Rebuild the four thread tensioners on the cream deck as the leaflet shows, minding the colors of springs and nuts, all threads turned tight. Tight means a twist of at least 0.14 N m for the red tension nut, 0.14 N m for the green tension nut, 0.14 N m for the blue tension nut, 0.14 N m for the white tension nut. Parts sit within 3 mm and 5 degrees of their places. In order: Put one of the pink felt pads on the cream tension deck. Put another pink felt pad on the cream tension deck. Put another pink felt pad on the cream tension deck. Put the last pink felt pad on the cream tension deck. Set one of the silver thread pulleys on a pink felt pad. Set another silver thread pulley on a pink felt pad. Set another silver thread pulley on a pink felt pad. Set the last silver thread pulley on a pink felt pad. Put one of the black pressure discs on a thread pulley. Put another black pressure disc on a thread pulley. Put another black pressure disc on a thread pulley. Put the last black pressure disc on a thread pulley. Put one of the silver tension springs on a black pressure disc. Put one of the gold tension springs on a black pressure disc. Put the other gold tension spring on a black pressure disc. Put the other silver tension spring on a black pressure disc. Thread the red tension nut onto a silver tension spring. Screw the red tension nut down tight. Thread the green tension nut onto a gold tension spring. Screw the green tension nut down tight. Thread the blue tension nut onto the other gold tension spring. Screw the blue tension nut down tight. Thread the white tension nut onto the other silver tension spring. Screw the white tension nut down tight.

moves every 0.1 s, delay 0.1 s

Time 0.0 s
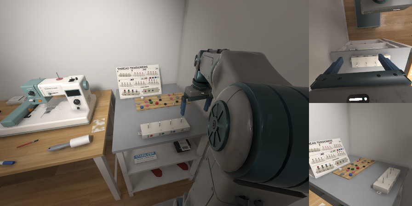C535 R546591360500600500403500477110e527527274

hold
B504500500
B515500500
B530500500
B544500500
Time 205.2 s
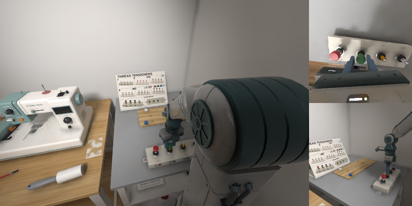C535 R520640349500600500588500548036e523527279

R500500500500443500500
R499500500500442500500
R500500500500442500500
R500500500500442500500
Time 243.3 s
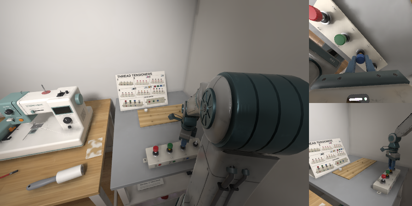C535 R539640353501600500560499580027e528528284

R499499500500558501500
R499499500500554501500
R499499500500535500500
hold
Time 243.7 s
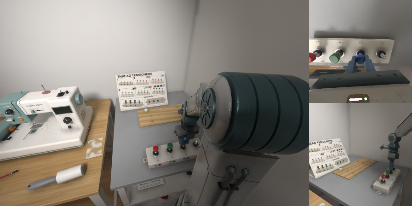C535 R539640353501600500597499525027e528528284

hold
hold
R499499500500500501510
hold
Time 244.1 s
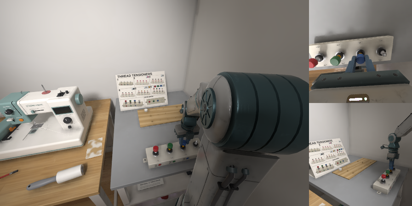C535 R539640353501600500598499520029e528528284

R500499500500500500500
hold
R500500500500487500500
R500500500500466500500
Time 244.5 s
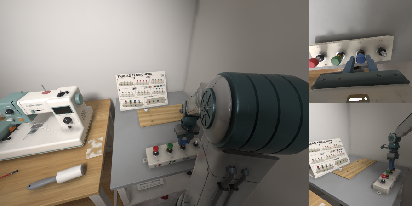C535 R539639353500600500597500525037e528528284

R500500500500449500500
R500500500500443500500
R500500500500443500500
R500500500500443500500
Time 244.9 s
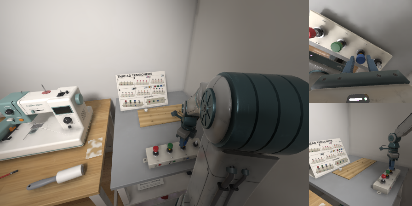C535 R539639353500600500553500585037e528528284

R500500500500442500500
R500500500500442500500
R500500500500442500500
R500500500500442500500
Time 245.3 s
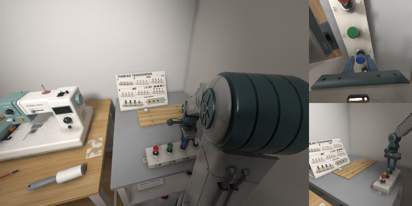C535 R539640353500600500485500599037e528528283

R500500500500443500500
R500500500500443500500
R500500500500442499500
R500500500500442499500
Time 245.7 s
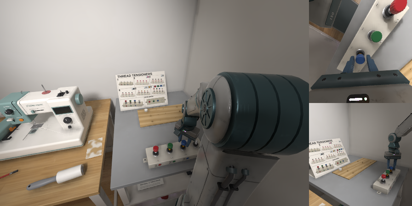C535 R539640353500600500412500548037e528528283

R500499500500443500500
R501499500499443500500
R501500500500442500500
R500500500500442500500
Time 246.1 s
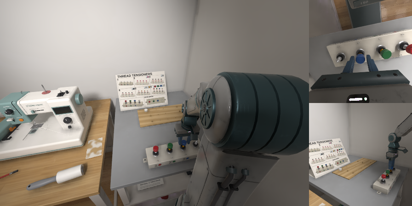C535 R539639353500600500402500479037e528528284

R500500499500442500500
R500500500500442500500
R500500500500443500500
R500500500500443500500
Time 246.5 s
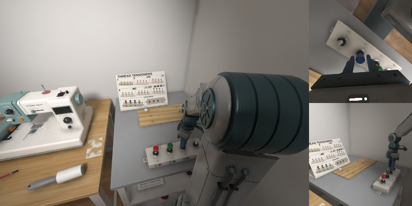C535 R539639353500600500449500414037e528528284

R500500500500442500500
R500500500500442500500
R500500500500443500500
R500500500501443500500
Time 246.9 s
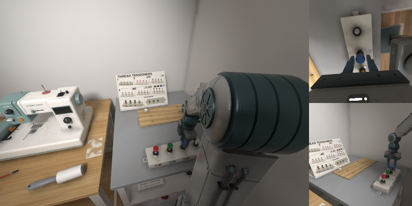C535 R539639353500600499528499404037e528528284

R500500500501442500500
R500500500500442500500
R500500500500454500500
R500500500500476500500
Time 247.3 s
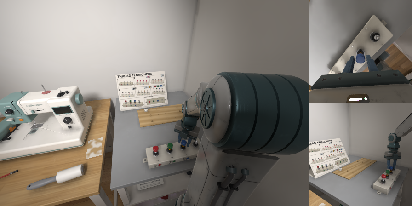C535 R539640353500600500591500459037e528528284

hold
hold
R500500500500501500463
hold
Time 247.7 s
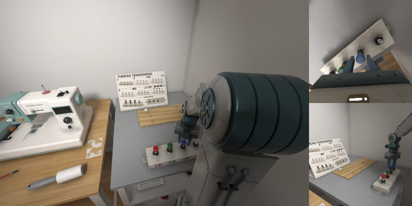C535 R539640353500600500594500465035e528528284

hold
hold
R500500500500512500500
R500500500500534500500
R500500500500551500500
